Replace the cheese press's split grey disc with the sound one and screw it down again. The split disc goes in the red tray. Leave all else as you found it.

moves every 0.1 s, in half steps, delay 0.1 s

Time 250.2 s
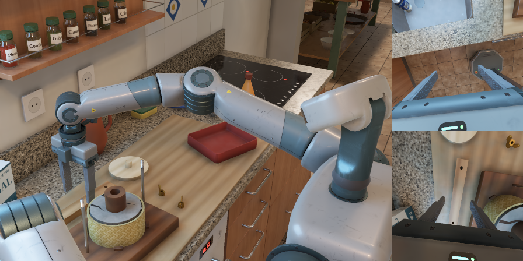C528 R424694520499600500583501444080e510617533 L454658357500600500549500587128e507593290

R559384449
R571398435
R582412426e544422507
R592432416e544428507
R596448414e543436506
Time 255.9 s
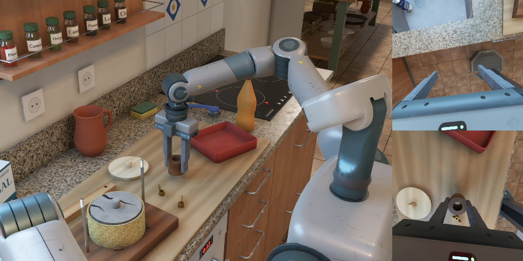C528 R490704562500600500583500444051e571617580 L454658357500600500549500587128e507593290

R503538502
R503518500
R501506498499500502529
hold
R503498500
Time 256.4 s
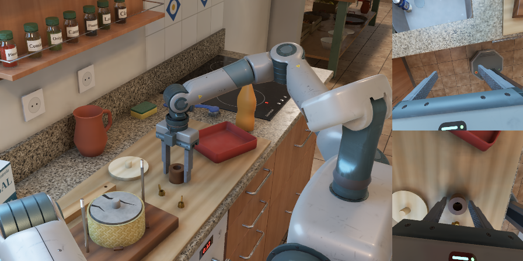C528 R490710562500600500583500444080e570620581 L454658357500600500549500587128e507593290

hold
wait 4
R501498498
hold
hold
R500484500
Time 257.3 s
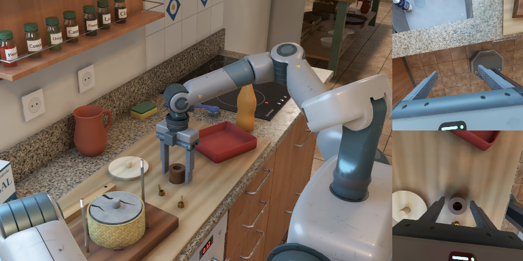C528 R490709562500600500583500444080e571620581 L454658357500600500549500587128e507593290

R500468500
R501444498
R500428493
R492410477e490456483
R480400459e477444474
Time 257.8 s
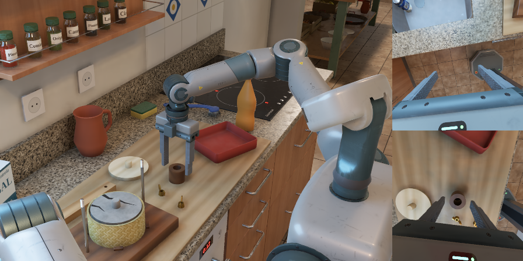C528 R489698561500600500583500444080e571615580 L454658357500600500549500587128e507593290

R469398436
R463402422501500498480
R458408411
R454414406
R452420402
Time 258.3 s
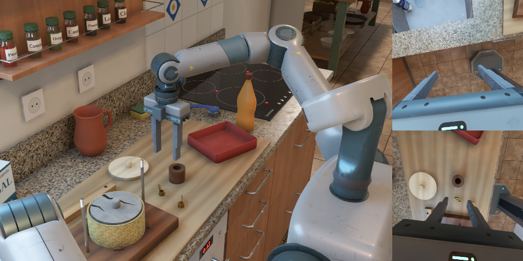C528 R481678545500600500583500444060e562603571 L454658357500600500549500587128e507593290

R452424399e434450441
R451430396e432452437
R451436394e431454431
R449442390499500502500e428462429
R447452388e426468425
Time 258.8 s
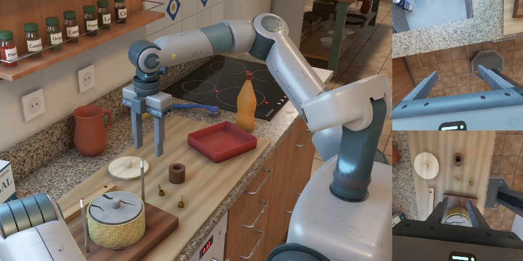C528 R470663523501600500583500444060e547592557 L454658357500600500549500587128e507593290

R444462386e424476421
R444476386e423482418
R445504387
R449532395
R462564419
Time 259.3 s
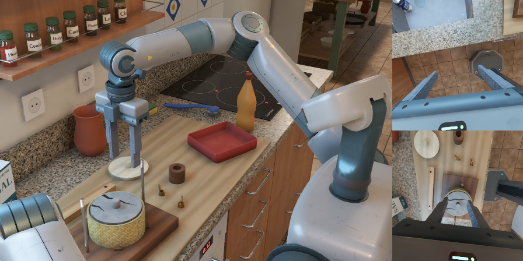C528 R457661498500600500582500443060e531589541 L454658357500600500549500587128e507593290

R477584447
R490580476
R499560492
R501532498
hold
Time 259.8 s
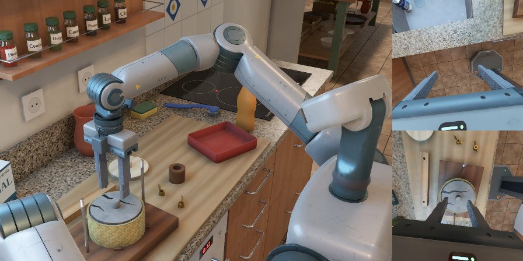C528 R454675491500600500582500443060e524596538 L454658357500600500549500587128e507593290

hold
hold
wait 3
R504498501
R506498502
hold
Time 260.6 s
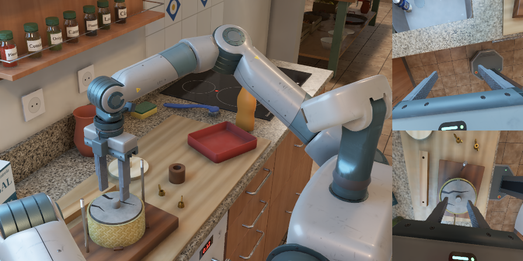C528 R454676491500600500583500443060e524596539 L454658357500600500549500587128e507593290

hold
hold
hold
R504506501
R504516501e495504497
R504530501
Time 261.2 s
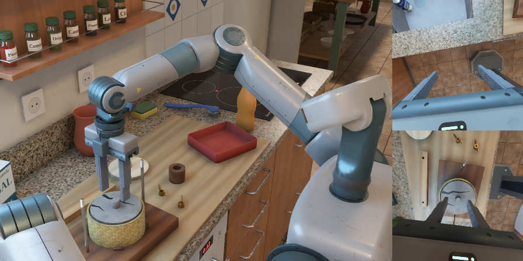C528 R454677491500600500582500443060e524596539 L454658357500600500549500587128e507593290

R503538500
R503538500
R503530500
R504518501
hold
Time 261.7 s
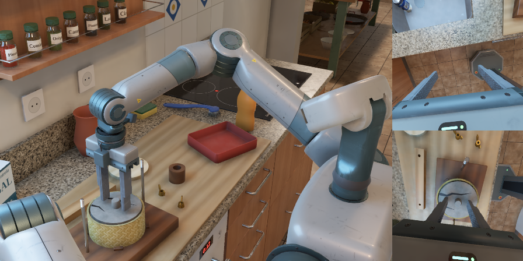C528 R454684491500600500583500444060e523599539 L454658357500600500549500587128e507593290

hold
hold
R502498501500500500460
R502498501500500500460
R502498501500500500460
R503498500500500500477
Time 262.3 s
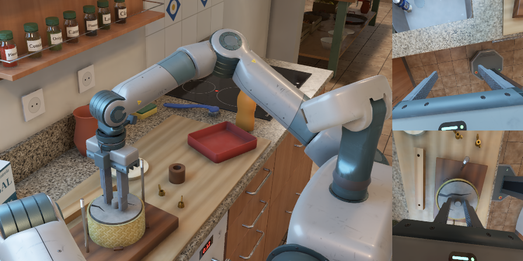C528 R454684491500600500583500444021e523599539 L454658357500600500549500587128e507593290

R504496501
R504482501
R504462501
R504428505
R507400510
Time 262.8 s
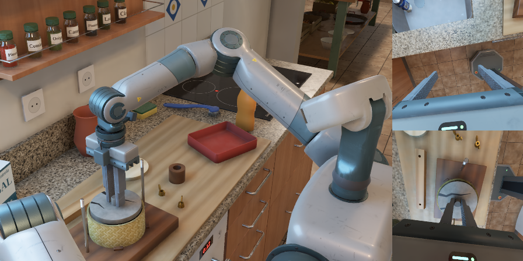C528 R454679491500600500582500443021e524597539 L454658357500600500549500587128e507593290

R515380523e534450497
R525374537e542448503
R535380554e553452516
R543392570e559462527
R553408587e566472542
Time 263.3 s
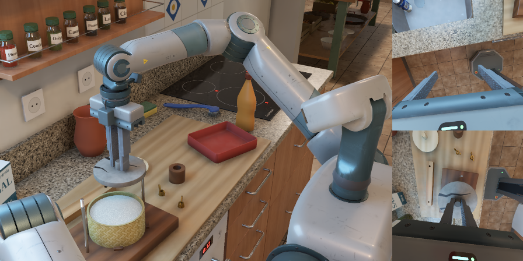C528 R459655500500600500583500444021e534587542 L454658357500600500549500587128e507593290

R560424599e570482550
R565442608e575492556
R569456613e577500557
R568470618e579508561
R570482619e577514560
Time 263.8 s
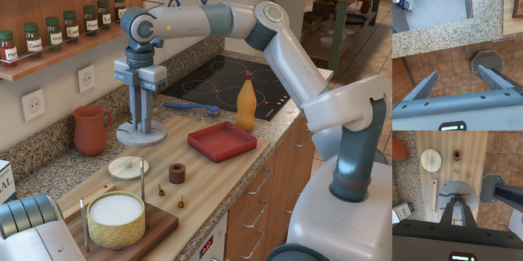C528 R472642522500600500583500443021e551585554 L454658357500600500549500587128e507593290

R572494620e577520560
R572500620e579526559
R572508620e577530555
R570514619
R571522617
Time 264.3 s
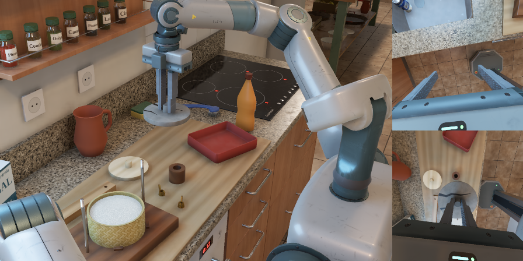C528 R487643548500600500583500444021e569590567 L454658357500600500549500587128e507593290

R571526617
R570532616e570542543
R568536615e567542538
R567540612e564544534
R567544612e561548531
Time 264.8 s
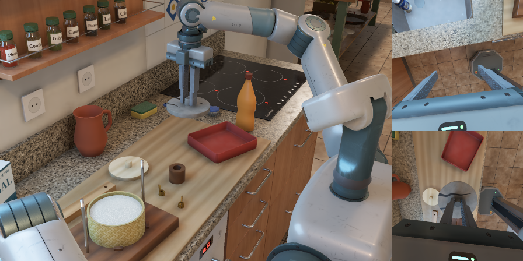C528 R501650573500600499583500444021e584600576 L454658357500600500549500587128e506593290

R566550611e556548528
R565554608e553548526
R563560604e550550523
R562564603e547550521
R560572599e542548517
